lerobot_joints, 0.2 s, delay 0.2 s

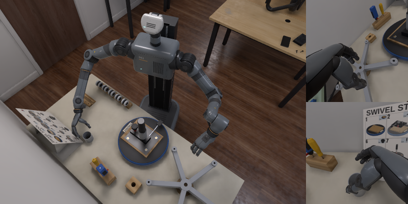R joints 4 65 -30 80 -51 13 169, 586 -361 130, 30 64 -71, 91 -42 1, 80, tips 16 -2 124, 28 94 125, 6 95 125, -17 95 121. L joints 7 48 21 113 68 -92 -18, 511 426 321, 0 0 -100, -86 50 1, 62, tips 17 -8 123, 27 -86 124, 6 -86 125, -16 -86 121. Torso joints 613. Base. Camera 1021 329 1516, -50 -18 -84, -33 94 -1
{"right_j1.pos": 3.5, "right_j2.pos": 64.6, "right_j3.pos": -30.5, "right_j4.pos": 79.5, "right_j5.pos": -51.4, "right_j6.pos": 13.3, "right_j7.pos": 169.3, "right_grip.pos": 83, "right_thumb_x.pos": 16.3, "right_thumb_y.pos": -1.5, "right_thumb_z.pos": 123.8, "right_index_x.pos": 27.9, "right_index_y.pos": 94.2, "right_index_z.pos": 125.2, "right_middle_x.pos": 5.6, "right_middle_y.pos": 95.1, "right_middle_z.pos": 124.9, "right_ring_x.pos": -16.9, "right_ring_y.pos": 95.0, "right_ring_z.pos": 120.7, "left_j1.pos": 7.1, "left_j2.pos": 48.4, "left_j3.pos": 20.9, "left_j4.pos": 112.6, "left_j5.pos": 68.1, "left_j6.pos": -92.3, "left_j7.pos": -18.3, "left_grip.pos": 65, "left_thumb_x.pos": 16.5, "left_thumb_y.pos": -7.5, "left_thumb_z.pos": 123.4, "left_index_x.pos": 27.2, "left_index_y.pos": -86.2, "left_index_z.pos": 124.4, "left_middle_x.pos": 5.6, "left_middle_y.pos": -86.3, "left_middle_z.pos": 124.5, "left_ring_x.pos": -16.1, "left_ring_y.pos": -85.8, "left_ring_z.pos": 120.9, "t1.pos": 612.8, "forward.pos": 0.0, "left.pos": 0.0, "turn_left.pos": 0.0}

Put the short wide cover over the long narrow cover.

{"right_j1.pos": 4.2, "right_j2.pos": 64.2, "right_j3.pos": -32.2, "right_j4.pos": 78.9, "right_j5.pos": -50.5, "right_j6.pos": 11.9, "right_j7.pos": 169.3, "right_grip.pos": 83, "right_thumb_x.pos": 16.4, "right_thumb_y.pos": -1.4, "right_thumb_z.pos": 123.8, "right_index_x.pos": 28.4, "right_index_y.pos": 94.3, "right_index_z.pos": 125.2, "right_middle_x.pos": 5.6, "right_middle_y.pos": 95.3, "right_middle_z.pos": 124.9, "right_ring_x.pos": -17.4, "right_ring_y.pos": 95.1, "right_ring_z.pos": 120.7, "left_j1.pos": 7.1, "left_j2.pos": 48.4, "left_j3.pos": 20.9, "left_j4.pos": 112.6, "left_j5.pos": 68.1, "left_j6.pos": -92.3, "left_j7.pos": -18.3, "left_grip.pos": 65, "left_thumb_x.pos": 16.5, "left_thumb_y.pos": -7.8, "left_thumb_z.pos": 123.4, "left_index_x.pos": 27.3, "left_index_y.pos": -86.3, "left_index_z.pos": 124.6, "left_middle_x.pos": 5.6, "left_middle_y.pos": -87.0, "left_middle_z.pos": 124.6, "left_ring_x.pos": -15.9, "left_ring_y.pos": -85.6, "left_ring_z.pos": 120.9, "t1.pos": 612.9, "forward.pos": 0.0, "left.pos": 0.0, "turn_left.pos": 0.0}
